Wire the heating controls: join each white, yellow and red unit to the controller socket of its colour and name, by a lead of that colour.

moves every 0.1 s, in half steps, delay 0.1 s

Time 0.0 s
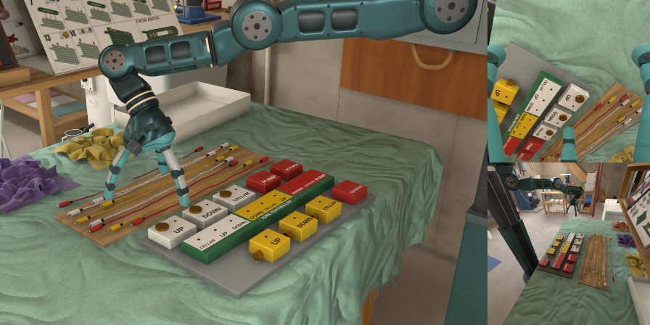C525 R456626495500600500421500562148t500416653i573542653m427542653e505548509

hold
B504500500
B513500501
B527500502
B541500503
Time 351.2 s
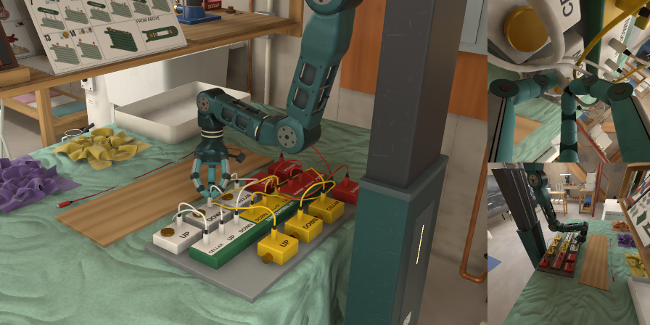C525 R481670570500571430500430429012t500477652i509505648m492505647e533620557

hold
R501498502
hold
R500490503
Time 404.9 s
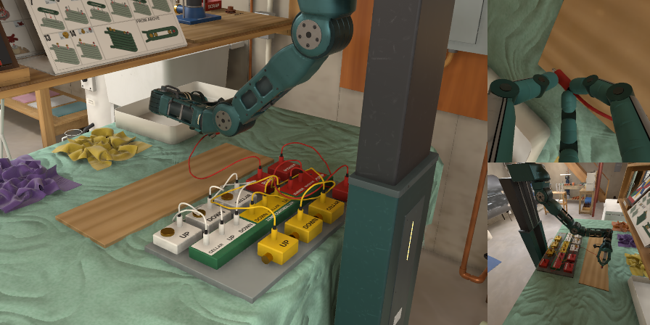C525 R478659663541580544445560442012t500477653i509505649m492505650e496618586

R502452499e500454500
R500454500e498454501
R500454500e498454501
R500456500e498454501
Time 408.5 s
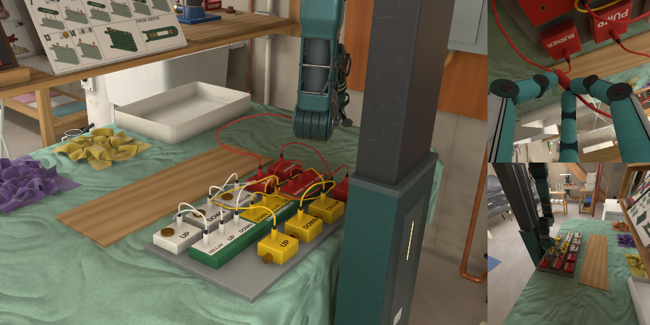C525 R550648620449582526415448497012t500477653i509505649m492505650e541608545

R533582484474526544500
R523576490475522543500
R513554494482516535500
R505526496491508517500
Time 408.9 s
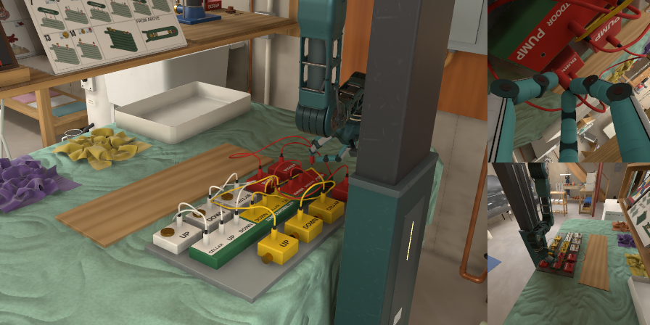C525 R554663618430567523436426520012t500477653i509505649m492505650e545608554

hold
R499500498
hold
hold
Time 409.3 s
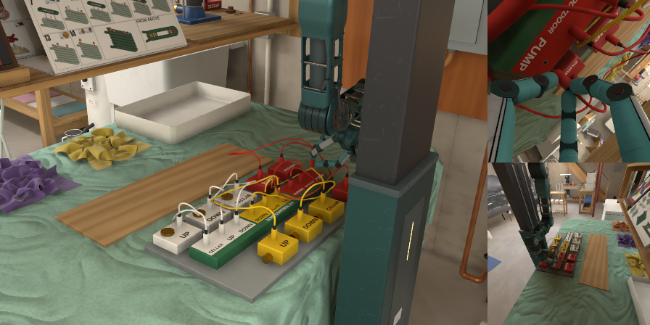C525 R554663617429566523437425521012t500477653i509505649m492505650e546608555

hold
hold
hold
hold
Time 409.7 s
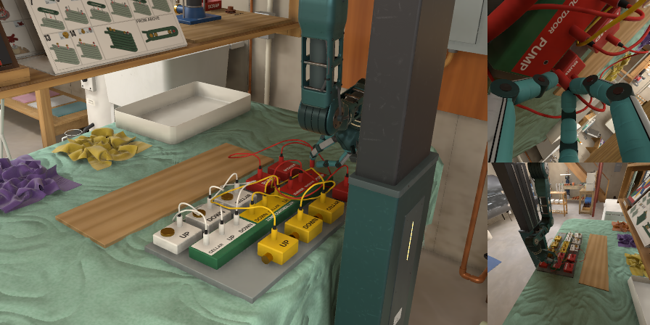C525 R555663618429566523437425521012t500477653i509505649m492505650e546608554

hold
R502510496
R503520495
R500520500
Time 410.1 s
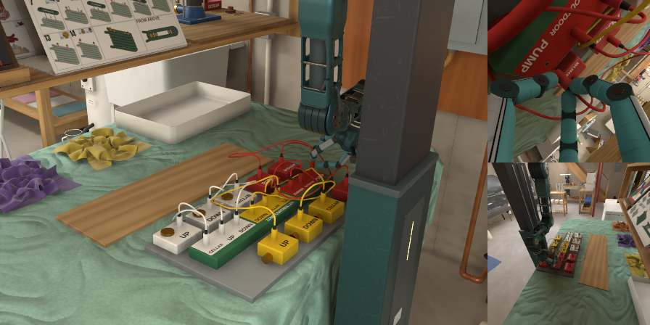C525 R555665617429566523437425521012t500477653i509505649m492505650e546608554

R495516507
R495512507
R498512501
R500514500
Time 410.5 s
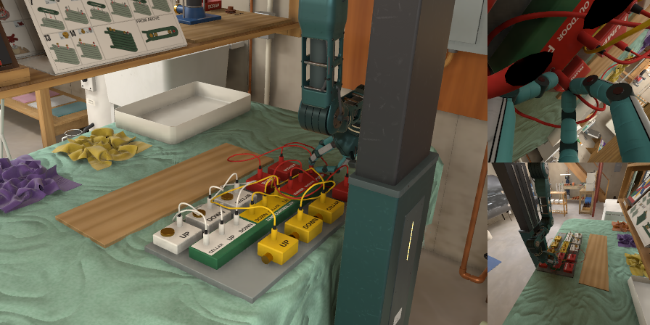C525 R554668618429566523437425521012t500477653i509505649m491505650e546608555

R499518498
R497520500
R497522500
hold
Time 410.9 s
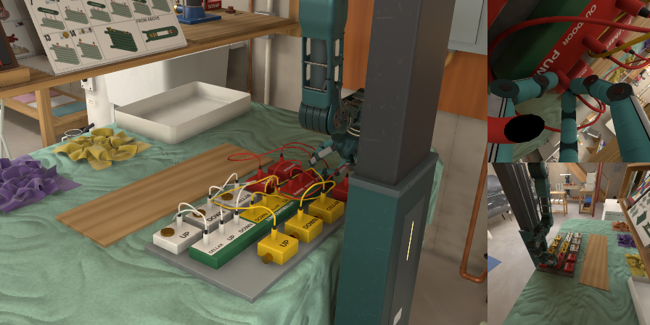C525 R554670618428566524438425520013t500477653i509505649m492505649e547608555

hold
hold
R497504500
R499496498
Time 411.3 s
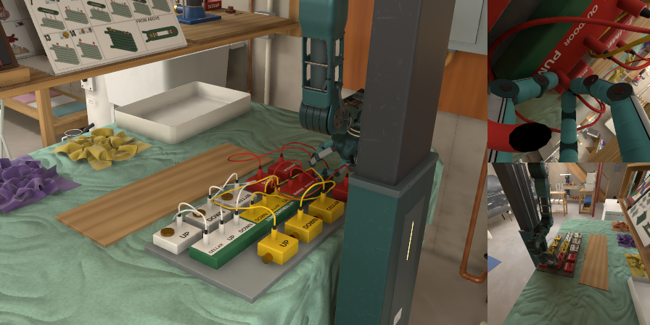C525 R554670618429566524437425521013t500477653i509505649m491505650e547608555

R499494498
hold
hold
hold
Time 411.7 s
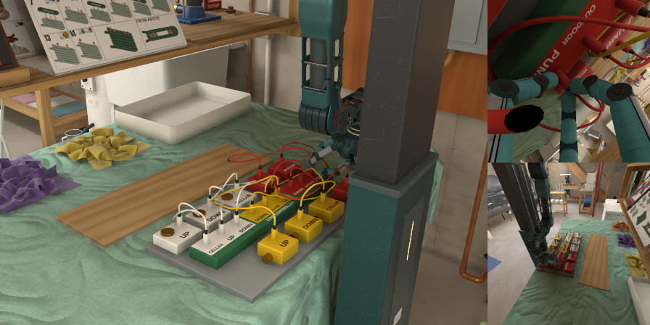C525 R554670618429566523437425521012t500477653i508505649m491505650e546608555

R500500500t500499500i514508504m486508503
R500502500t500495500i521512504m479512503
R500502500i523514504m477513503
R504498499i512507501m488507501
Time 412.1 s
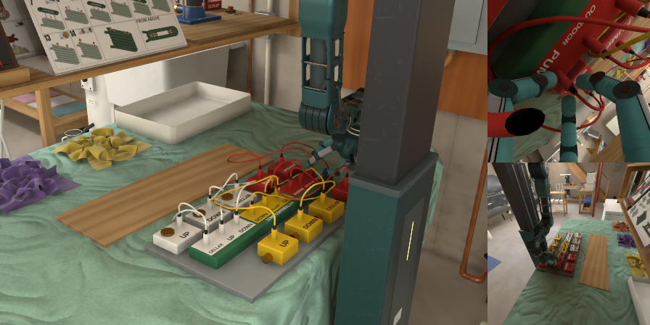C525 R554670618429566523437425521044t500473653i527516653m473516653e546608555

R525474496502502499500i501501500m499501500
R547448491506502498500i496498499m504498500
R565424489512504496500
R574408487516506495500
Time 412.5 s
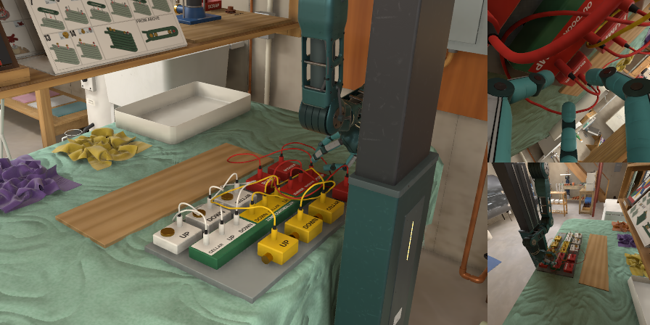C525 R563661616431567527436425519042t500472653i526515653m474515653e547608555

R576398483521508491500
R571396480526508487500i499499500
R564394472526508482500
R558394467528508478500
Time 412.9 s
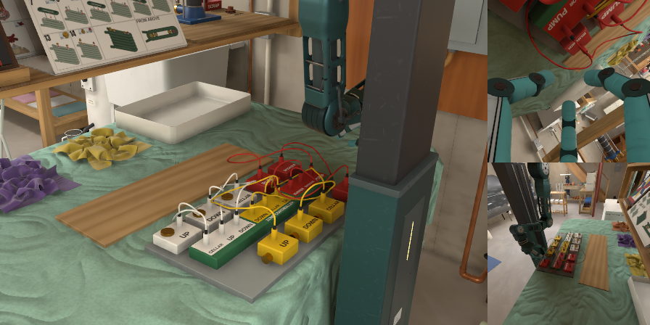C525 R578639612439567543430429511041t500472653i525514652m475514653e549608554

R547398463529506475500
R537408463524504476500
R521442475515502483500
hold
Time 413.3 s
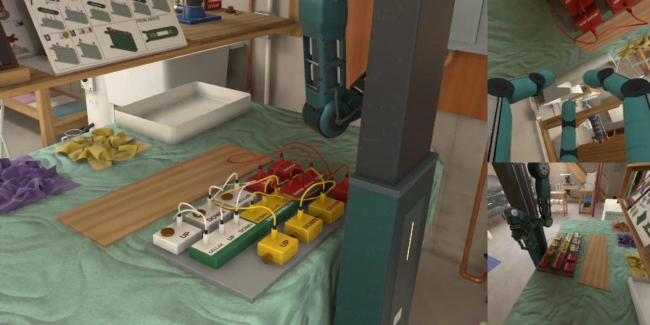C525 R586621606452568556419441503041t500472653i525514652m475514653e549608552

hold
hold
hold
hold
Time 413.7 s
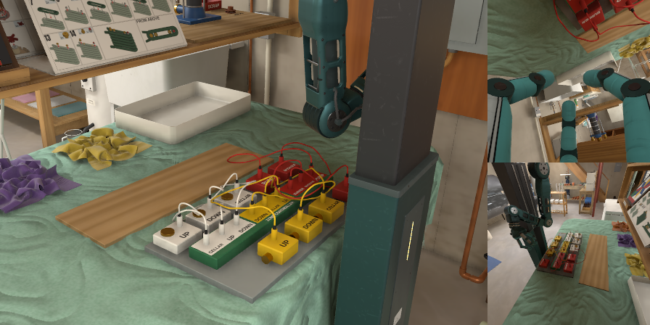C525 R586621606452568556419441503041t500472653i525514652m475514653e549608552

hold
hold
hold
hold
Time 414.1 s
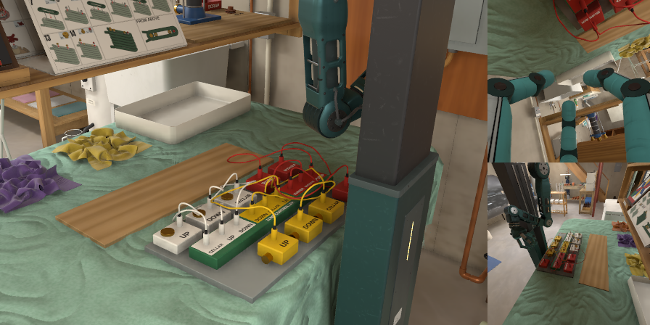C525 R586621606452568556419441503041t500472653i525514652m475514653e549608552

hold
hold
hold
hold
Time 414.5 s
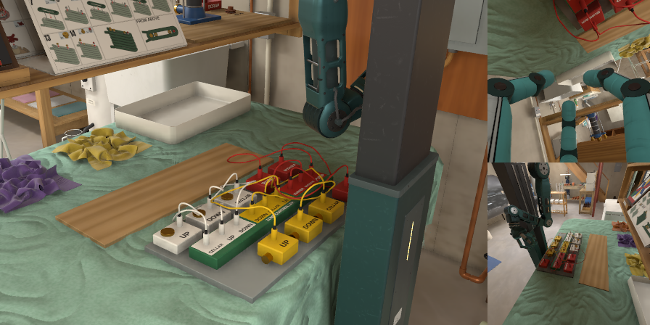C525 R586621606452568556419441503041t500472653i525514652m475514653e549608552

done
